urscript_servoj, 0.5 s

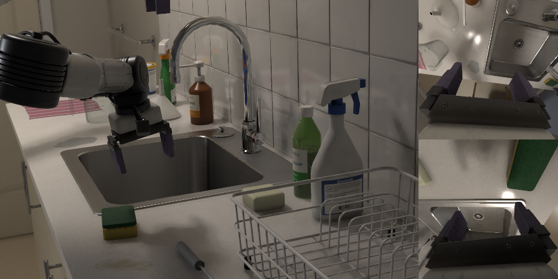R joints 73 77 -92 133 -111 73 -37, 373 -335 1032, 14 4 -99, -98 -9 -15, 94. L joints 109 40 -97 84 104 -97 44, 584 251 1276, 0 0 -100, 0 -100 0, 94. Torso joints 606. Base. Camera 62 -1651 1432, 31 91 -27, 94 -34 -6
servoj([1.2804, 1.3438, -1.6011, 2.3166, -1.9412, 1.2799, -0.6409]) # right
rq_move(0) # right
servoj([1.9108, 0.7004, -1.6962, 1.4657, 1.8194, -1.6920, 0.7656]) # left
rq_move(0) # left
set_torso([0.606])
set_base([0.000, 0.000, 0.0000])

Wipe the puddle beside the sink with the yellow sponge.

servoj([1.1864, 1.5216, -1.6401, 2.3605, -1.9239, 1.2649, -0.5229]) # right
servoj([1.9111, 0.6997, -1.6964, 1.4648, 1.8190, -1.6924, 0.7652]) # left
